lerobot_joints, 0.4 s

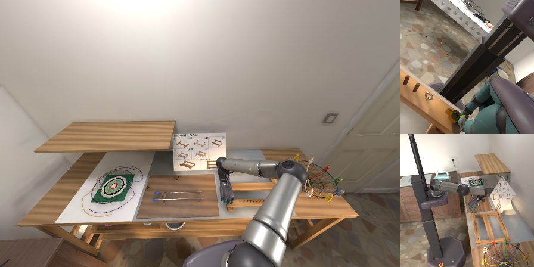R joints 52 82 60 93 123 -96 36, 379 -105 81, -12 -4 -99, -99 7 12, 0, tips 15 39 124, 16 53 126, 7 44 64, -10 42 57, -22 41 52. Torso joints 848. Base. Camera 28 136 888, 78 -15 -60, -19 -98 0
{"j1.pos": 51.5, "j2.pos": 82.2, "j3.pos": 59.5, "j4.pos": 92.8, "j5.pos": 122.7, "j6.pos": -95.9, "j7.pos": 36.2, "grip.pos": 0, "thumb_x.pos": 15.1, "thumb_y.pos": 39.3, "thumb_z.pos": 123.6, "index_x.pos": 16.3, "index_y.pos": 53.1, "index_z.pos": 125.9, "middle_x.pos": 6.6, "middle_y.pos": 44.1, "middle_z.pos": 64.2, "ring_x.pos": -9.8, "ring_y.pos": 42.0, "ring_z.pos": 57.4, "little_x.pos": -21.9, "little_y.pos": 41.4, "little_z.pos": 52.0, "t1.pos": 848.5, "forward.pos": 0.0, "left.pos": 0.0, "turn_left.pos": 0.0}

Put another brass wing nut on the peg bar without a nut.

{"j1.pos": 53.7, "j2.pos": 82.9, "j3.pos": 60.1, "j4.pos": 90.8, "j5.pos": 126.5, "j6.pos": -94.3, "j7.pos": 40.4, "grip.pos": 1, "thumb_x.pos": 16.5, "thumb_y.pos": 44.9, "thumb_z.pos": 121.9, "index_x.pos": 17.3, "index_y.pos": 45.1, "index_z.pos": 122.8, "middle_x.pos": 6.6, "middle_y.pos": 44.1, "middle_z.pos": 64.1, "ring_x.pos": -9.9, "ring_y.pos": 41.7, "ring_z.pos": 57.7, "little_x.pos": -21.2, "little_y.pos": 40.6, "little_z.pos": 52.6, "t1.pos": 847.5, "forward.pos": -0.1, "left.pos": 0.0, "turn_left.pos": 0.0}
